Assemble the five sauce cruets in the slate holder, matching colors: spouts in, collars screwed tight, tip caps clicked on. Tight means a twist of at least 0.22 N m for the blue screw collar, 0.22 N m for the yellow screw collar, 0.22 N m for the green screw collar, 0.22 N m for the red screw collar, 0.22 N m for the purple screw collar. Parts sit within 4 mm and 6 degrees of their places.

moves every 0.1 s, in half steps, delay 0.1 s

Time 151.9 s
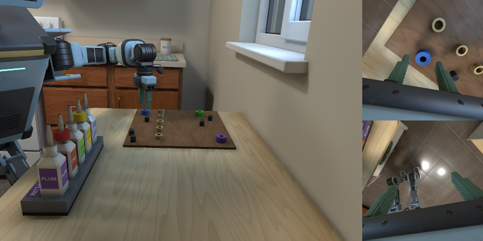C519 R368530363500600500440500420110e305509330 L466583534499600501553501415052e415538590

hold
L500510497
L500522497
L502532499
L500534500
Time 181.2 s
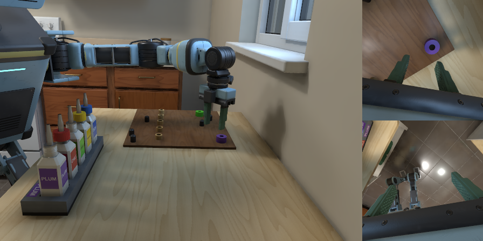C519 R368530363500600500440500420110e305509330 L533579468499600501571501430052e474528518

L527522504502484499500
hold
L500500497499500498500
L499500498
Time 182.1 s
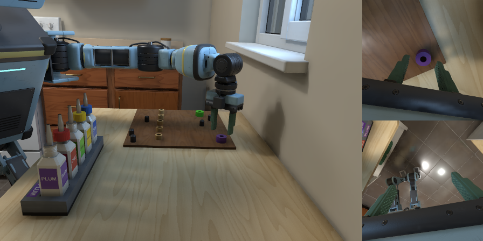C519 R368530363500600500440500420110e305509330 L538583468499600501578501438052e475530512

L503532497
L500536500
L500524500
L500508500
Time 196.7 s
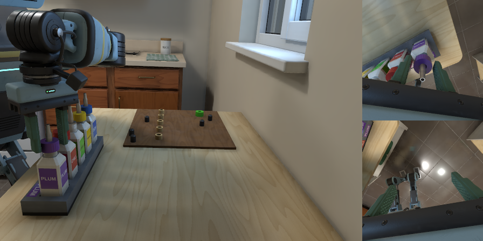C519 R368530363500600500440500420110e305508330 L439560379500600500446500416044e451519453

L501500502500382500500e501492502
L500500500500382500500
L500498500500384500500
L499498498501384502500e498494501
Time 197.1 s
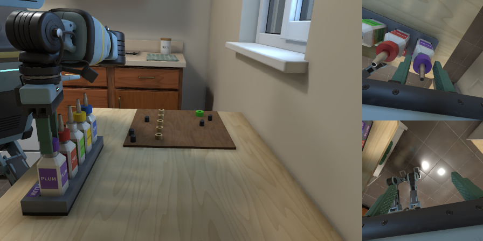C519 R368530363500600500440500420110e305509330 L439561379500600500531500405044e451518453

L500500500501382502500
L500500500500382500500
L500500500500384500500e502496499
L502500499500384500500
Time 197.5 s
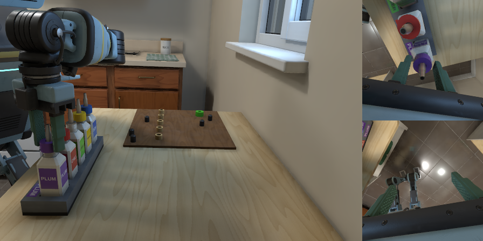C519 R368530363500600500440500420110e305509330 L439561379499600501593501464044e451518453

Re500500500 L502500499501382502500e498492501
L500502500501382502500
L500498500500382500500
L500500500500384500500e501492504
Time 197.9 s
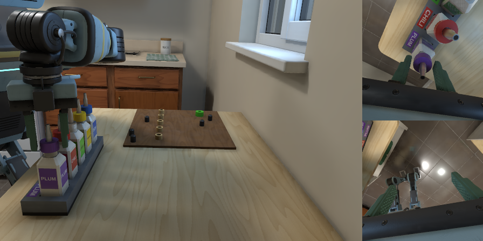C519 R368530363500600500440500420110e305509330 L439561378499600501587501549044e451516454

L500500500500384500500
L501498502500382500500
L500500503500382500500e500490500
L500500500500382500500
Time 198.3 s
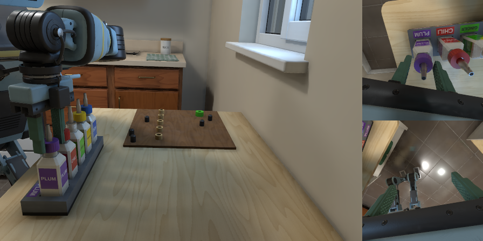C519 R368530363500600500440500420110e305508330 L439560378499600500518500598044e451515454

L500500500500384500500
L500498500498384501500e500486503
L500500500500410500500
L500500500500456500500
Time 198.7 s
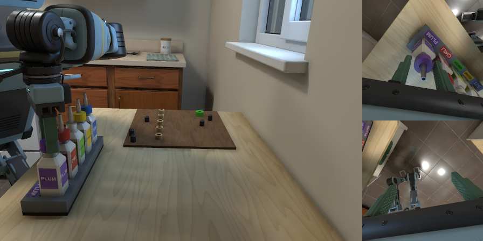C519 R368530363500600500440500420110e305509330 L439560379500600500435500576044e451513455

hold
hold
hold
L500500500500502500475
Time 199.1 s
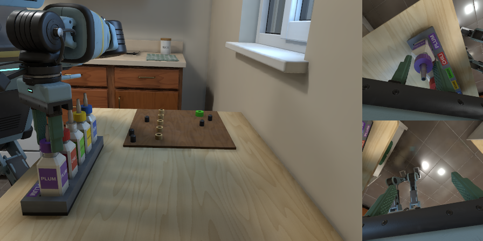C519 R368530363500600500440500420110e305508330 L439560379500600500422500562044e450512455

hold
hold
L500500500
L500500500500526500500
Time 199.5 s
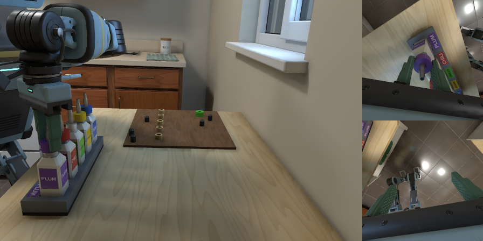C519 R368530363500600500440500420110e305508330 L439560379500600500422500563033e450512455

L500500500500570500500
L500500500500604500500
L500500500500616500500e500508497
L500500500500616500500
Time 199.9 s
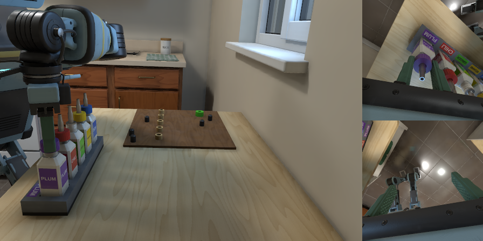C519 R368530363500600500440500420110e305508330 L439560379499600500458500591033e451514454

L500500500500616500500e499504498
L500502500499618498500
L500502500499618498500
L502502499499618498500e499504496
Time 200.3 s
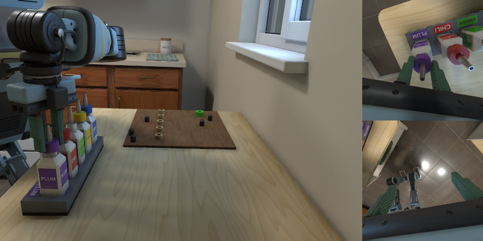C519 R368530363500600500440500420110e305509330 L439561379499600500553501585033e451516454

L502502499499616498500
L502502499499616498500
L502502499499618498500e500504497
L502502499499618498500
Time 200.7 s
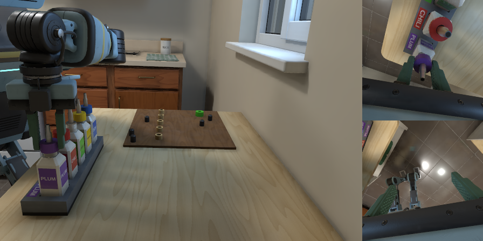C519 R368530363500600500440500420110e305509330 L439561379499600500599501513033e451517454

L502502499499618498500
L502502499499618498500e500502500
L502502499499618498500
L502502499499618498500
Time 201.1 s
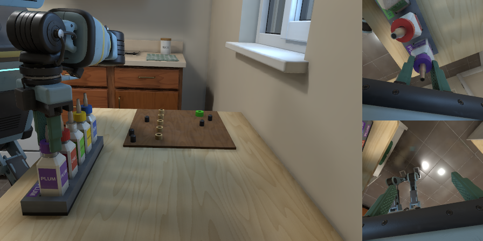C519 R368530363500600500440500420110e305509330 L439561379498600501580502440033e451518453

L502502499497618497500e503500503
L502502499496616498500
L502502499497616500500
L502502499499616498500
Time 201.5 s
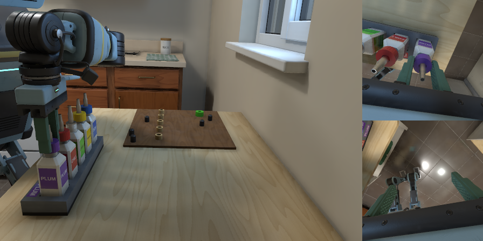C519 R368530363500600500440500420110e305509330 L439561379500600501493501400033e451519453

L502502499497616500500e503502500
L502502499498590501500
L500502500498544501500
L499502498
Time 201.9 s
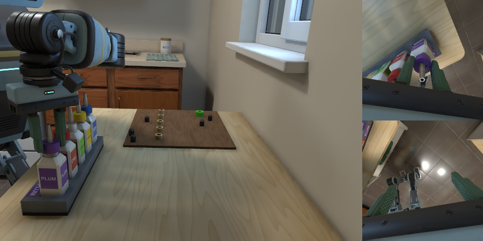C519 R368530363500600500440500420110e305508330 L439561379500600501431500427033e451520453

hold
hold
L499502498499500498511
hold
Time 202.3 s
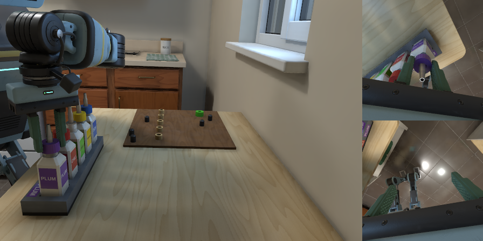C519 R368530363500600500440500420110e305508330 L439561379500600501428500431033e451520453

hold
hold
L500500500498472501500
L500500500500426500500
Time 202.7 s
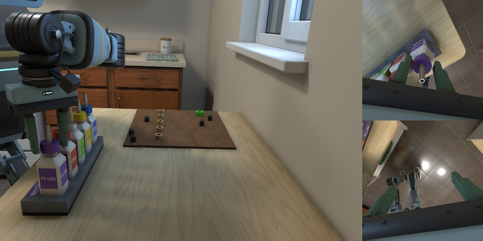C519 R368530363500600500440500420110e305508330 L439561379500600500429500429044e451520453

L500500500501396502500e500492503
L500498500501386502500
L501498502500382500500
L500498500500382500500
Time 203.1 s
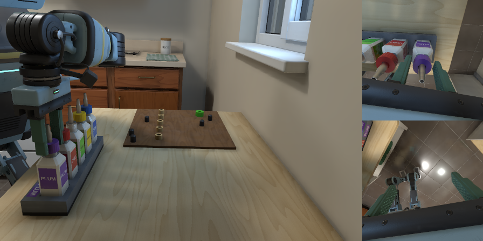C519 R368530363500600500440500420110e305509330 L439561379500600501499501400044e451519453

L500500500500382500500e499492498
L499500498500384500500
L500500500500384500500
L500502500501382502500e500496500
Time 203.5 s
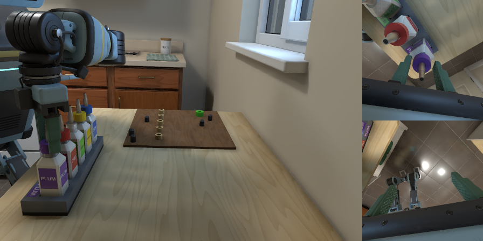C519 R368530363500600500440500420110e305508330 L439561378500600500576500435044e451518453

L500500500501382502500
L500498500501382502500
L500500500500382500500e501494502
L500502500500384500500
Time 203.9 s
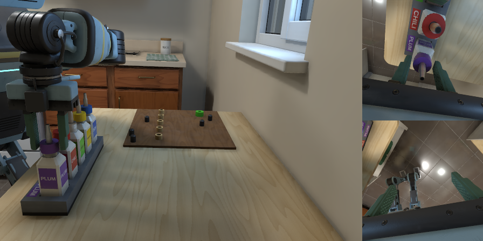C519 R368530363500600500440500420110e305509330 L439561378499600501598501519044e451518453

L500500500500384500500e500492503
L500500500501382502500
L500498500500382500500e500492503
L500500500500382500500
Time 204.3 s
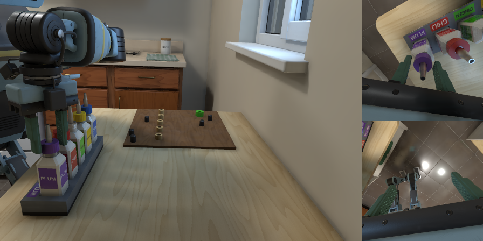C519 R368530363500600500440500420110e305508330 L439561379499600500548500588044e451516454

L500500500500382500500e500492503
L500498500500384500500
L500500500500384500500e498488501
L500498500500384500500
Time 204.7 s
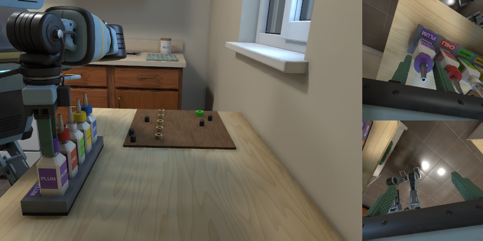C519 R368530363500600500440500420110e305509330 L439561379500600500463500593044e451515454

L498500501500410500500
L500502500500456500500
hold
hold
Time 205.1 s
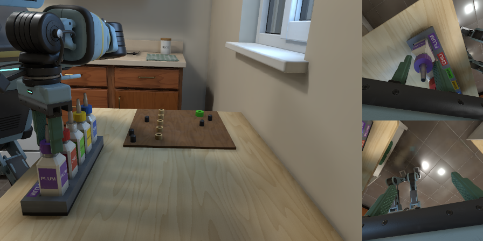C519 R368530363500600500440500420110e305508330 L439561379500600500421500562044e451513454

hold
L500500500500500500475
hold
hold
hold
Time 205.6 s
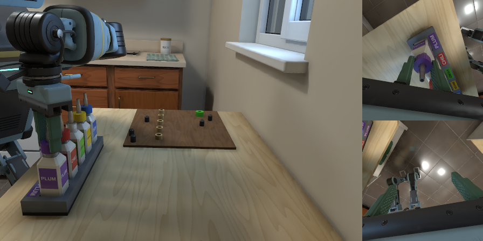C519 R368530363500600500440500420110e305508330 L439561379500600500421500562032e451513454

L500500500500526500500
L500500500500572500500e501504502
L500500500500604500500
L500500500500616500500e501506502
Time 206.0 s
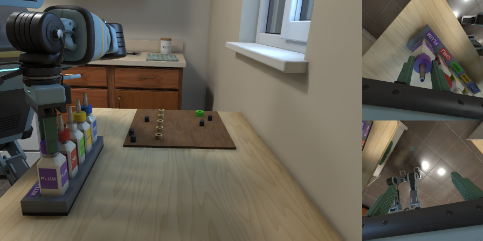C519 R368530363500600500440500420110e305509330 L439561378500600500439500579032e451514454

L500500500500618500500
L500500500500618500500
L500500500500618500500e499504498
L500500500499616498500
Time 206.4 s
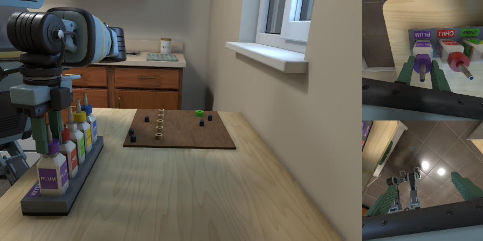C519 R368530363500600500440500420110e305509330 L439561379499600500533500594032e451516454

L500502500499616498500
L502502499499618498500e500506497
L502500499499618498500
L502502499499618498500
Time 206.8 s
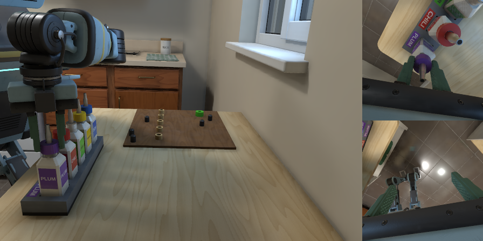C519 R368530363500600500440500420110e305509330 L439561379499600501594501535032e451517454

L502502499499618498500e499502496
L502502499499616498500
L502502499499616498500
L502502499499618498500e500502500
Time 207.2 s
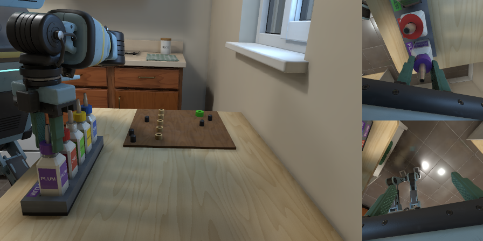C519 R368530363500600500440500420110e305509330 L439561379499600501587502450032e451518453

L502502499497618500500
L502502499496618498500
L502502499496618498500e504502502
L500502497497618500500
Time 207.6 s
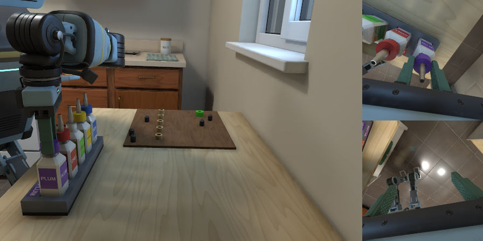C519 R368530363500600500440500420110e305509330 L439561379499600501516501401032e451520453

L500502497497616500500
L499502498497616500500e504500505
L499502498497590500500
L499502498498546501500
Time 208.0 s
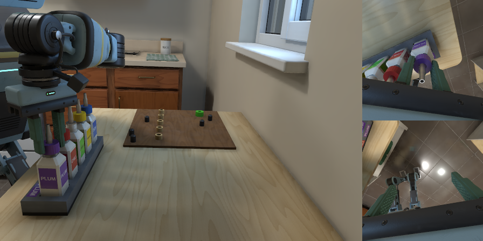C519 R368530363500600500440500420110e305509330 L439562379500600501444501417032e451520453

hold
hold
L500502500500504500511
hold
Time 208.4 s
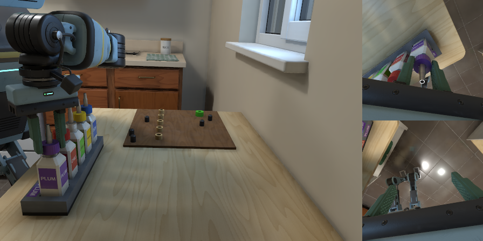C519 R368530363500600500440500420110e305509330 L439562379500600500429500429033e451520453

hold
hold
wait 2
L500478500
L501452502500498500500
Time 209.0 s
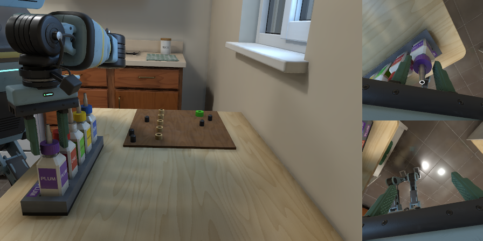C519 R368530363500600500440500420110e305509330 L439562379500600500428500431044e451520453

L503420510500492500500
L512406524500482500500e500444518
L531434557500472500500e530446555
L550476589500464500508e561474590
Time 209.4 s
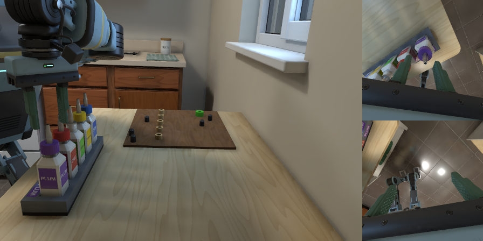C519 R368530363500600500440500420110e305509330 L440547381500600500433500426044e450512455

L558508605500460500500e571502602
L558522608501460502500e565512607
L556530609501460502500
L556532609501460502500
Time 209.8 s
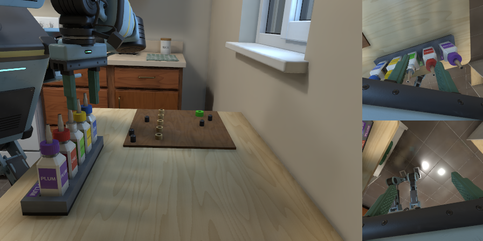C519 R368530363500600500440500420110e305509330 L452545402500600500456500410052e464509475

L558530608501460502500
L558530608501458502500e525516609
L558530608503458500500
L556528609502460499500
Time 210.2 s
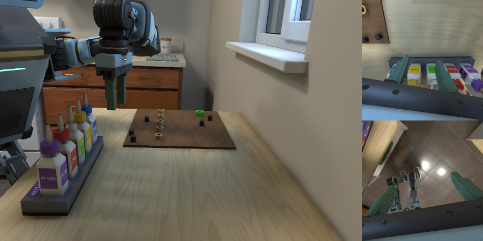C519 R368530363500600500440500420110e305509330 L464552425500600500486500401052e472514500

L558528608500462500500
L558528608501462502500e492522607
L558528608501460502500e485516601
L556528606502460499500
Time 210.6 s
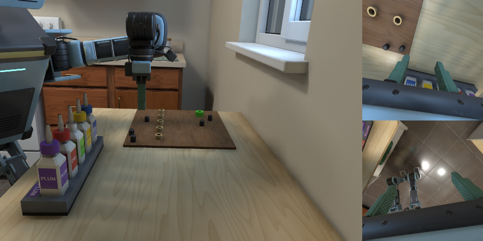C519 R368530363500600500440500420110e305509330 L475557446500600500512500401052e473519524

L556528606502460499500
L558528608501460502500
L558526608500460500500
L556526606502462499500
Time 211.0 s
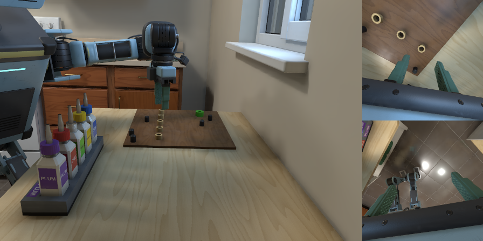C519 R368530363500600500440500420110e305509330 L489564472499600500545501411052e467524544

L556526606502462499500e467510564
L556528606500460500500e465508555
L556528606502460499500e467510548
L555528608502460499500
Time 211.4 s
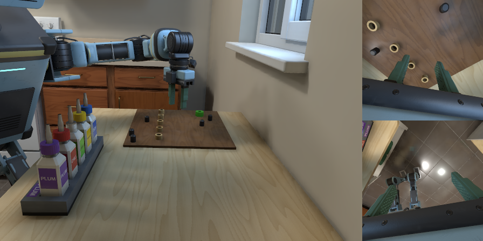C519 R368530363500600500440500420110e305509330 L502570495499600500569500428052e460527558

L556528606502460499500
L556528606500460500500
L555526605500462500500
L550528599502464499500
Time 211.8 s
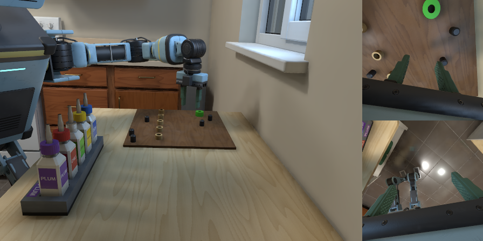C519 R368530363500600500440500420110e305509330 L514576519499600500588501452052e454530565

L538528575502472499500
L525524547502482499500
L512514521
L505504506
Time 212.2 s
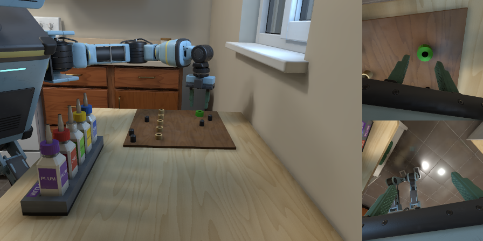C519 R368530363500600500440500420110e305509330 L523582535499600500596501472052e453531567

hold
L500500497500500500500
L499502498
L501510502
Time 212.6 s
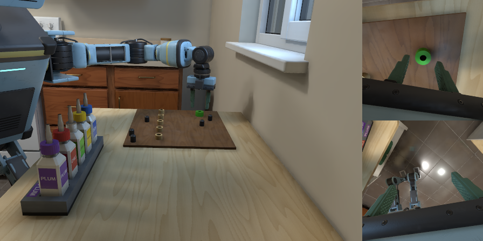C519 R368530363500600500440500420110e305509330 L524582536499600501596501472052e453531566

L503520503
L503532503
L501536502
L500524500
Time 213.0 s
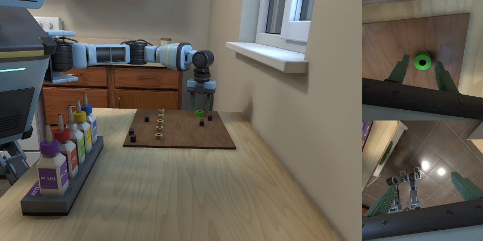C519 R368530363500600500440500420110e305509330 L524588537499600501596501472052e453532566

hold
hold
L500500500500500500467
L500500500
hold
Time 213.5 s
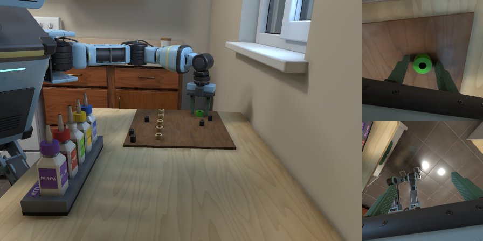C519 R368530363500600500440500420110e305509330 L524590537499600501596501472051e453532566

hold
hold
hold
L497478497500492500500
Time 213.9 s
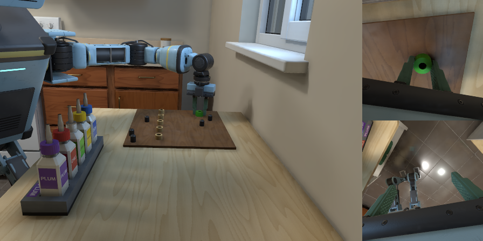C519 R368530363500600500440500420110e305509330 L524590536499600501596501472032e453532566

L493454488500482500500
L473442460500468500500
L453444430500454500500
L439452410500446500500
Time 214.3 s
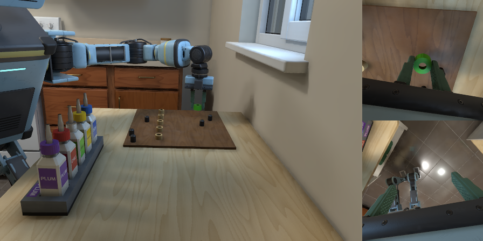C519 R368530363500600500440500420110e305509330 L520580531500600501600500490032e453531567

L431464401498444501500e508490494
L430470397500444503500e513488487
Re496498501 L429472395500444503500e519488476
L429472395498444501500e524490470
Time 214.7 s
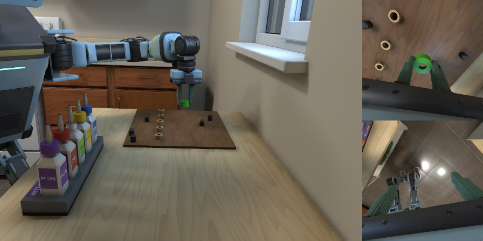C519 R368530363500600500440500420110e305508330 L505572510500600501595500532032e454529566

L428470394498444501500e531490462
L428470394498444501500e534486454
L429470395498444501500e535482442
L429470395500442503500e538476435
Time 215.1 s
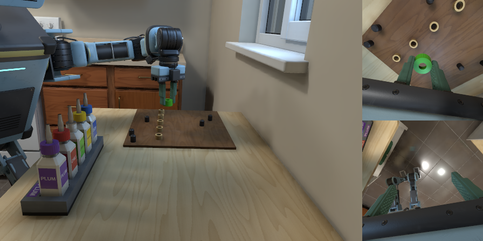C519 R368530363500600500440500420110e305508330 L490566487500600501573500568032e460527558

L428470396500442503500e539474424
L428470396498444501500e535472422
L430470397498444501500e531470415
L430470397498444501500e526466403
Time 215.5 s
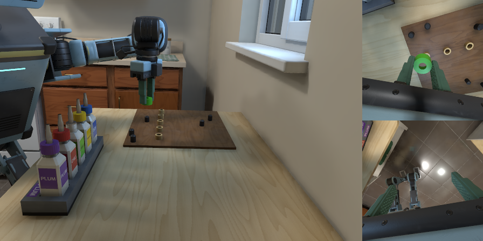C519 R368530363500600500440500420110e305508330 L474559465499600500538500592032e468521542

L430470397500442500500e521468397
L429470398500442500500e512460395
L429472398498444501500
L430472399498444501500
